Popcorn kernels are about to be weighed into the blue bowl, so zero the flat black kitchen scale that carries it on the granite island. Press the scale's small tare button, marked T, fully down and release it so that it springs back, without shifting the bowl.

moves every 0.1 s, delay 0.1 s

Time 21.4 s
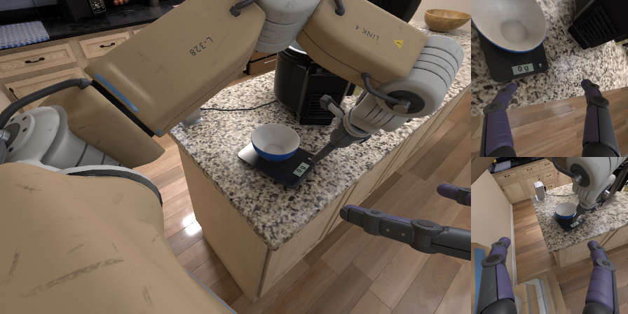C544 R548548283464554576593518532126t500426646i500574647e614519195 L565593359508582557572456553117t500567650i500433648e513511328

Li500496499
hold
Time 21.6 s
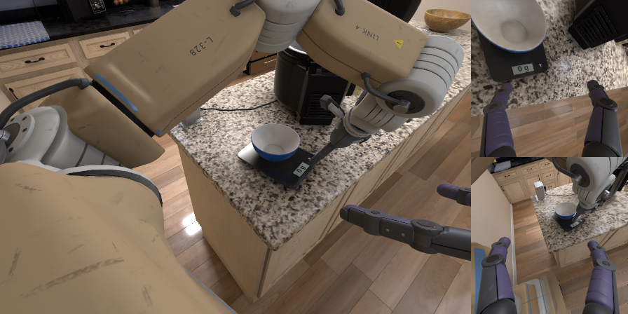C544 R548548283464554576593518532126t500426646i500574647e614519195 L565593359508582557572456553126t500573646i500427647e513511328

hold
hold
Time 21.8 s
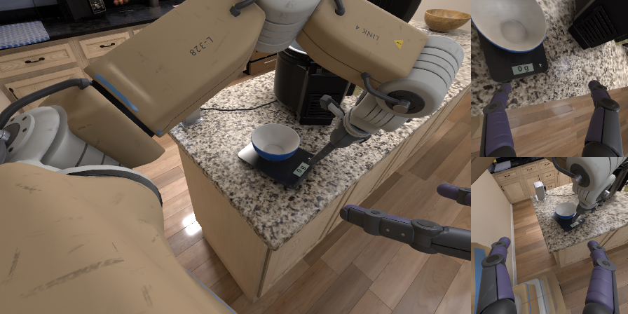C544 R548548283464554576593518532126t500426646i500574647e614519195 L565593359508582557572456553126t500574646i500426647e513511328

hold
hold
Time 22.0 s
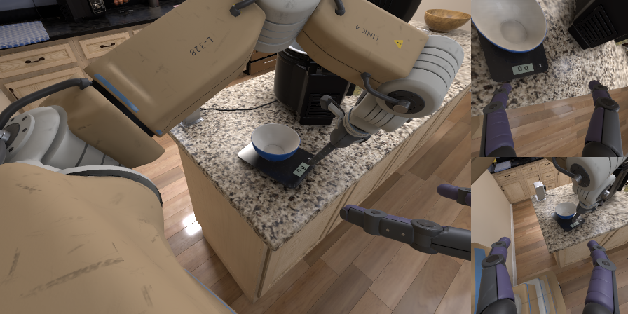C544 R548548283464554576593518532126t500426646i500574647e614519195 L565593359508582557572456553126t500575646i500426647e513511328

hold
hold
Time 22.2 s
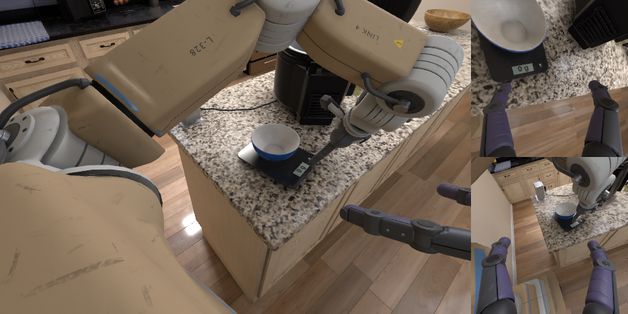C544 R548548283464554576593518532126t500426646i500574647e614519195 L565593359508582557572456553126t500575646i500426647e513511328

hold
hold
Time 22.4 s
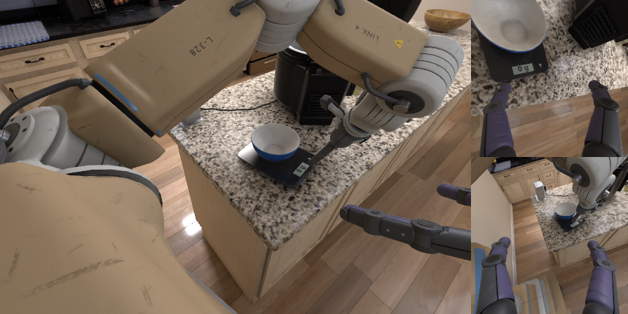C544 R548548283464554576593518532126t500426646i500574647e614519195 L565593359508582557572456553126t500575646i500426647e513511328

done
